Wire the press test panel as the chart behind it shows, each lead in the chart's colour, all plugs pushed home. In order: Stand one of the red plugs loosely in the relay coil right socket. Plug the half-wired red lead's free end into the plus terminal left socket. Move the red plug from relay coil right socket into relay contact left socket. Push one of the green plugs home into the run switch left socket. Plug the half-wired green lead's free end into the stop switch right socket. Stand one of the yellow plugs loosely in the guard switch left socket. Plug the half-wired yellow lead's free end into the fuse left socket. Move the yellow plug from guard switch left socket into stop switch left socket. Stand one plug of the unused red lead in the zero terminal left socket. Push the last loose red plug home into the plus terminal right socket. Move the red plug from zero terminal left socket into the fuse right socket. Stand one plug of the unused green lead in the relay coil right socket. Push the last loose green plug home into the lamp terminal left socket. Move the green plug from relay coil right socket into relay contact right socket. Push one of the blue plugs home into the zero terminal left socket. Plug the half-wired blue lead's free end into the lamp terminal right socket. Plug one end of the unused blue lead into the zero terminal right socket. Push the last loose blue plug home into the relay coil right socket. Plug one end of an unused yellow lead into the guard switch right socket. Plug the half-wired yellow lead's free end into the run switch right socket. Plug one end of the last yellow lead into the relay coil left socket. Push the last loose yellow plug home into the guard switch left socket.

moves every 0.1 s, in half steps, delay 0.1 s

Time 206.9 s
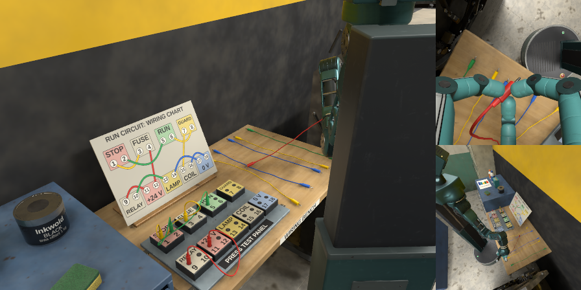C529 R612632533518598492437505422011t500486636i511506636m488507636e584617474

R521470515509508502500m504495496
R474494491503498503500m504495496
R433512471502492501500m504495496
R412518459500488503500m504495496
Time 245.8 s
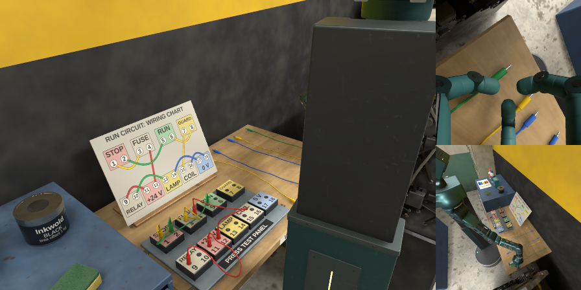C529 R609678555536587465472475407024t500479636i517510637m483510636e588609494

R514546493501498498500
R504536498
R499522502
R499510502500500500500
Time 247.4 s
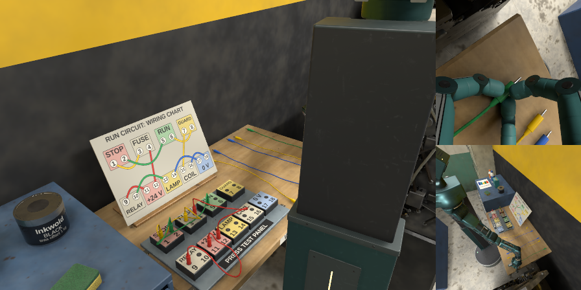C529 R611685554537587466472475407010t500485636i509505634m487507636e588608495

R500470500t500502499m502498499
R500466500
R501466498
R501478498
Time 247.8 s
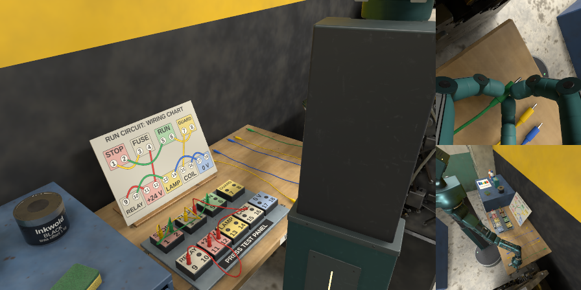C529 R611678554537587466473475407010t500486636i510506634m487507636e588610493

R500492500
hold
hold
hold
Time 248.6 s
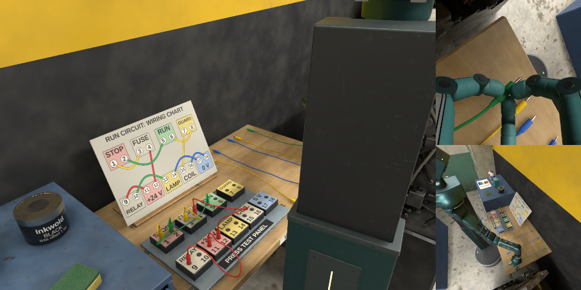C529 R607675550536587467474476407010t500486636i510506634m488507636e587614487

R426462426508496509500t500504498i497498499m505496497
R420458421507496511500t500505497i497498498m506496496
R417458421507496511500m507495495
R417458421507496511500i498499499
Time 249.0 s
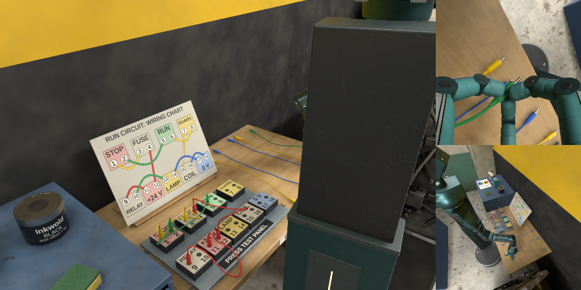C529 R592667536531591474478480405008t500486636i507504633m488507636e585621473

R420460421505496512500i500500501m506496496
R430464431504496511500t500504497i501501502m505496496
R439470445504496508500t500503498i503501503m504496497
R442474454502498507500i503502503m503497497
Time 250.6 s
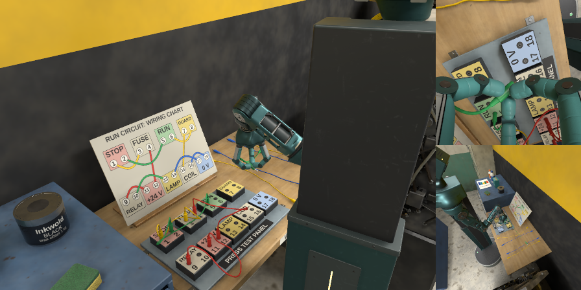C529 R518650485507600495494495400010t500486637i509505635m487507637e569623452

R443570463505496509500t500501499m502498498
R471588479504496508500m502498498
R494594492504498508500t500502499i500499500m503497498
R504582498t500503498i498498499m504497497
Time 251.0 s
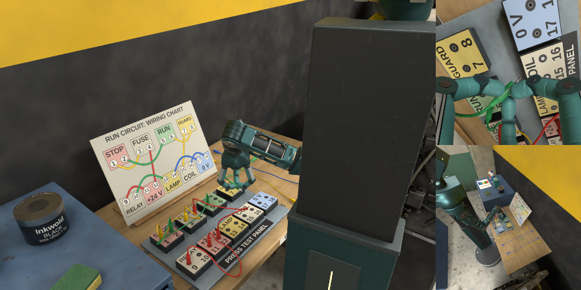C529 R507665478502600499497499400010t500486637i510506635m488507637e568623448

R506560499m504496497
R508532496i498498499m504496497
R512508495i501500500m503497497
R515492492t500502499i502501501m502497498
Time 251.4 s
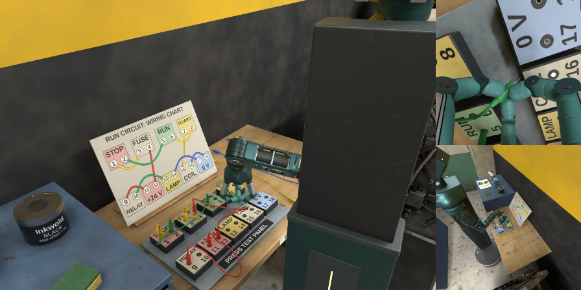C529 R509676477500600500497500400008t500486636i508505634m488507637e573624447

R516488490t500503498i501500500m503497497
R519488490i499499500m504496497
R519490490m504496497
R517492488m504496497
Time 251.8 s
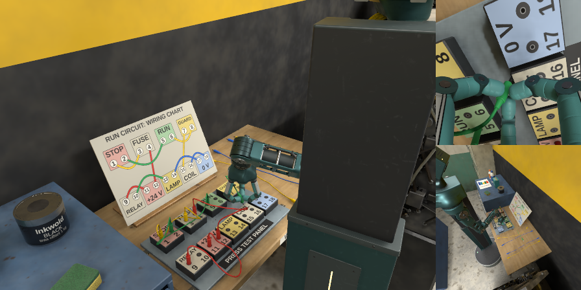C529 R512673475500600500497500400009t500486637i508505634m487507637e576625446

R516496490m504496496
R511498493m504496496
R501498498m504496497
R496492502t500505497i498499498m507496496
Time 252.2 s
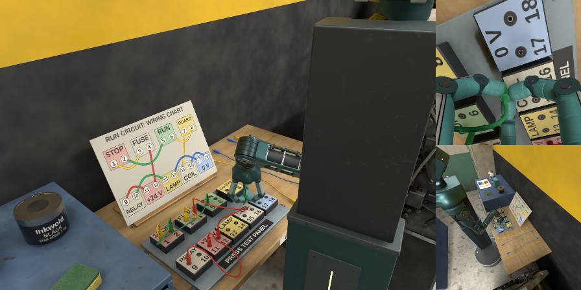C529 R514673474500600500497500400009t500486637i508505634m488507636e578625445

R495482503t500506496i497498497m508495495
R498478499i496498497
R506480492t500506496i497498498
R517488480
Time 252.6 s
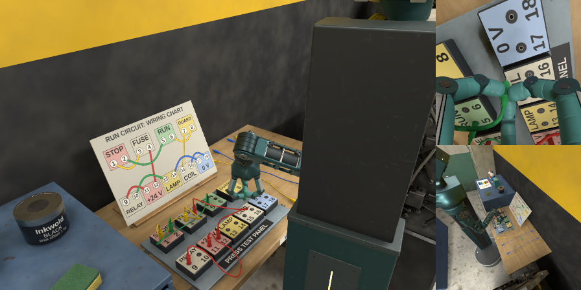C529 R514669473500600500497500400007t500486636i507504633m488507636e578625445

R523496469
R521500471
R519502477
R510502488
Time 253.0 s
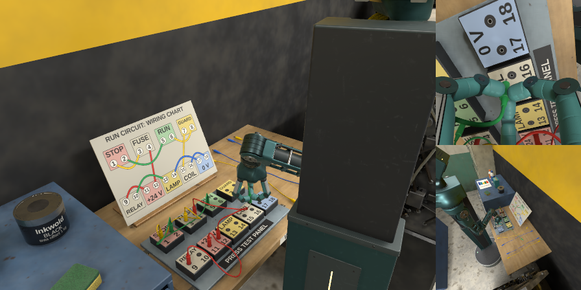C529 R519668467500600500497500400007t500486636i507504633m488507636e583626444

R504500495
hold
hold
hold
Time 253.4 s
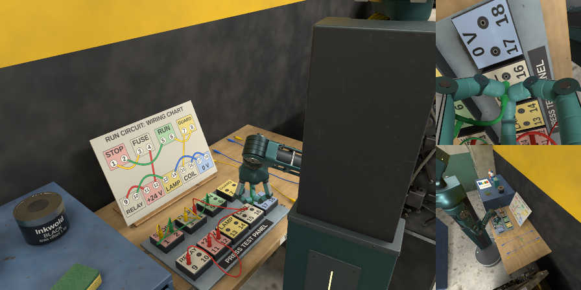C529 R519668467500600500497500400007t500486636i507504633m488507636e583626444

hold
R500506503t500508495i495497497m510494493
R500512503t500512492i491495492m515491488
R500512500t500514490i488493490m517490485
R497508497
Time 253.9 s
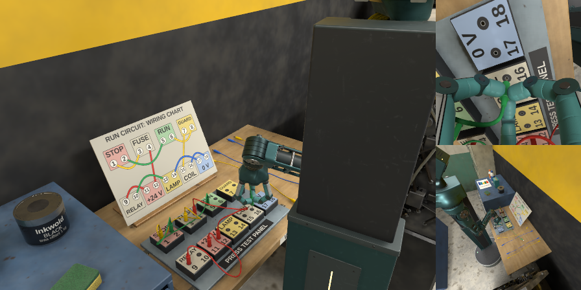C529 R519670467500600500497500400007t500487636i507504633m488507636e583626444

R496508499m518490485
R497508500
R500506500
R501506498
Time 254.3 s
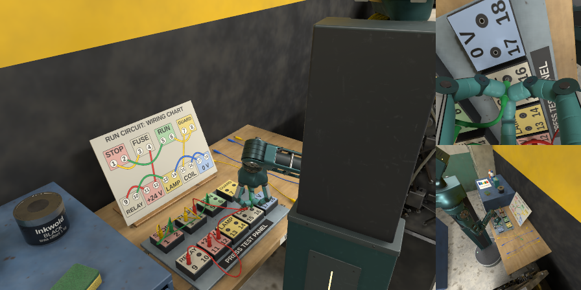C529 R519672467500600500497500400007t500487636i507504633m488507636e583626444

R501508498
R503510500t500515488i486492487m520489482
Rt500517487i484491485m522487480
Rt500518485i482490482m524486477
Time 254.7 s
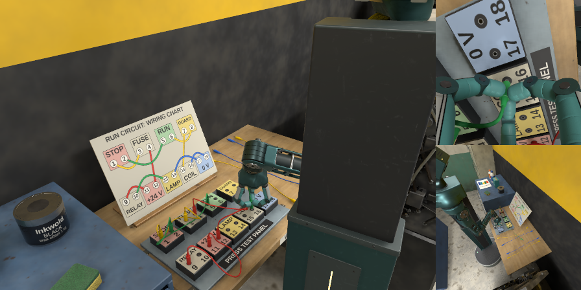C529 R519673467500600500497500400007t500487636i507504633m488507636e584626444

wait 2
R500502500t500510493i490494492m513492490
R500498500t500500501i499500500m501500500
R499494502t500499500i501500500m499500500
R497488500t500498500i502501500m499501500
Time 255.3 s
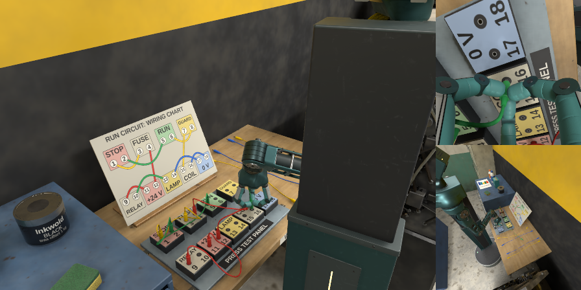C529 R519672467500600500497500400008t500485637i507504633m487507637e583626444

R497468500500498503500t500498499i502501500m498501500
R500448500501500506500t500497499i503502500m498501499
R504436501496514517500t500492500i509505502m493504500
R505432504491530529500t500499500i505503502m498501500
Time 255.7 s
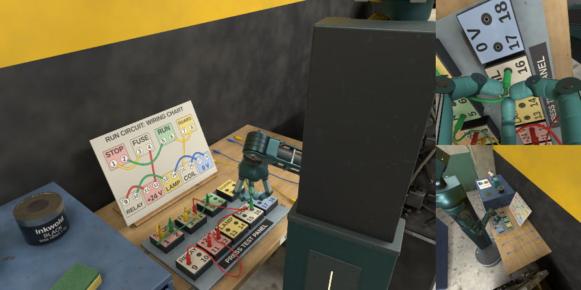C529 R519662467493600499494499400017t500481636i511506634m485509636e584626444

R508438515487542538500t500499500i506503502m498501500
R510448526484552541500
R511464540483556543500t500499500i503502501
R513478550483558543500
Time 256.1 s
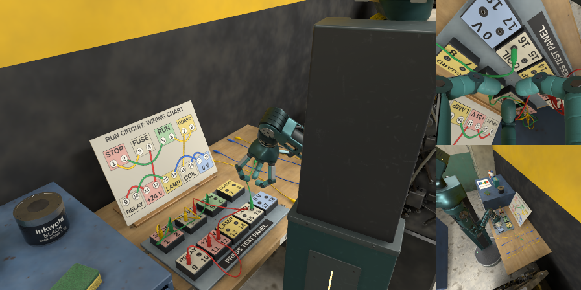C529 R519651471466594496465483408022t500480636i516509636m483510637e588626444

R514490556484558541500
R512498557482558540500
R511502556484560538500
R512506554482562537500
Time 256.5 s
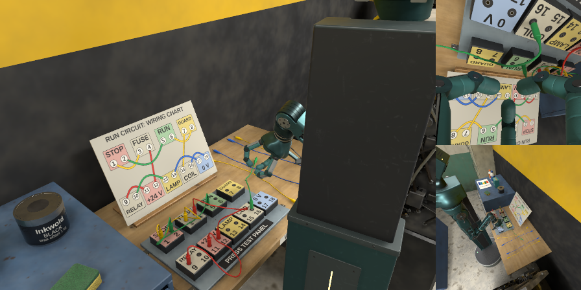C529 R521649485436576508436453439024t500480636i517510636m483510636e598626439

R511510553481562536500
R511512553482562534500
R509512552482562534500
R509514552480562533500
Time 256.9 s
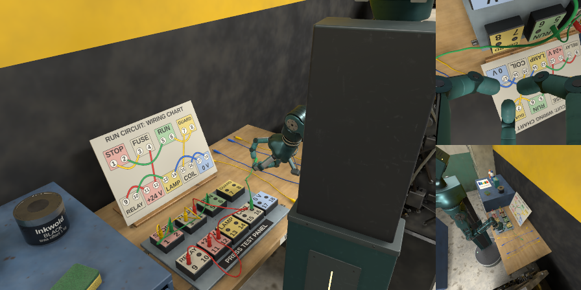C529 R523651497426560531433429479024t500480636i517510636m483510636e601625435

R509514552479564532500
R508516550480564530500
R508516550480564530500
R508518550479564532500
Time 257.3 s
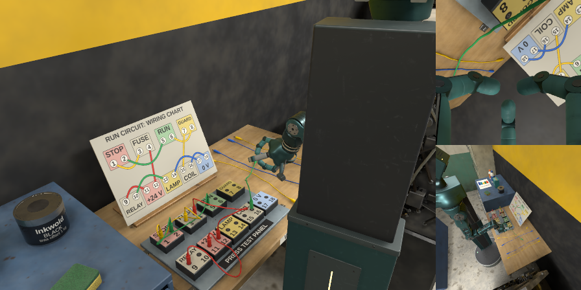C529 R525654509435550557452415521024t500480636i517510636m483510636e599625435

R506518549477564531500
R506518549476564529500
R506518549477564528500
R506520549477564528500
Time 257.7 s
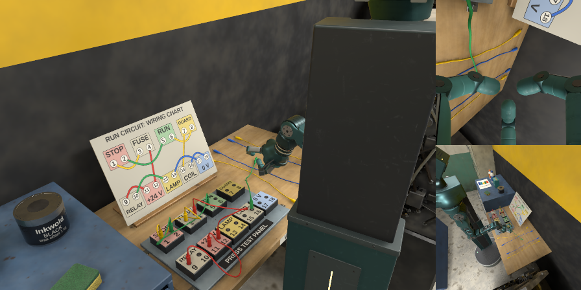C529 R527658521456549575490414551024t500480636i517510636m483510636e595626439

R504520548474562528500
R504520548474562528500
R506520549474564528500
R506518549473564530500
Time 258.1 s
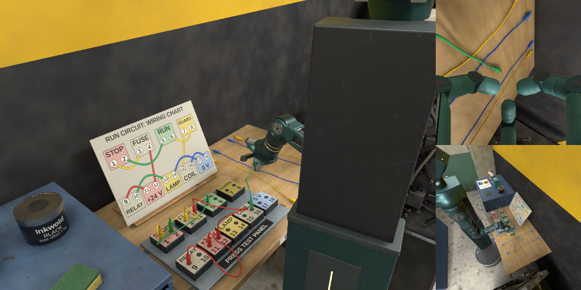C529 R528662530479557580529426560024t500480637i517510636m483510636e589626445

R506518549471562528500
R505518551471562528500
R505518551471562528500
R508518550470560530500
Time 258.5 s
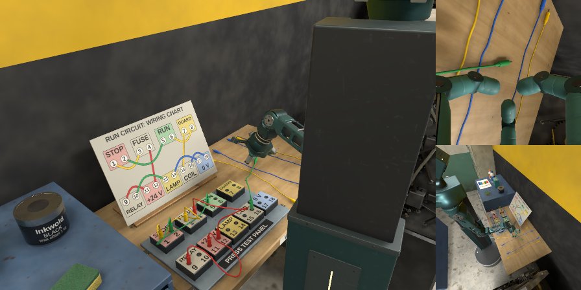C529 R530667543505573568574452547024t500480637i517510636m483510636e579624459

R508518550470558530500
R509516546471554525500
R505510528482534516500
hold
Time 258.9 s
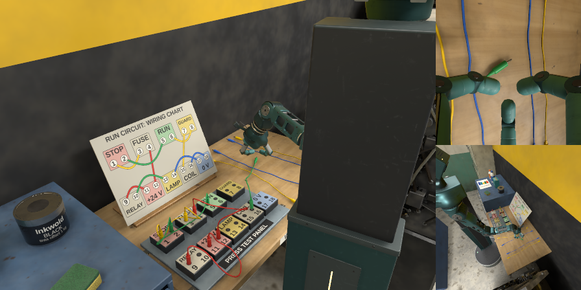C529 R532671551512587548594474522024t500480637i517510636m483510636e575620470

hold
hold
hold
hold
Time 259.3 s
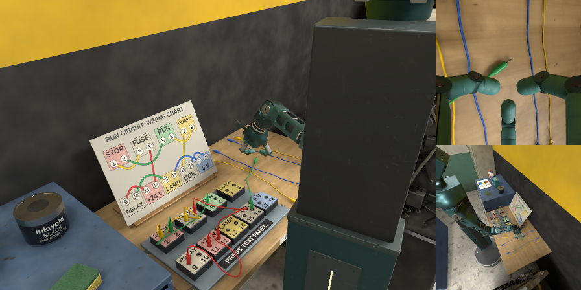C529 R532671551512587548594475522024t500480637i517510636m483510636e575620470

R498518514
R498536524500502500500
R498548527
R498552524502502501500
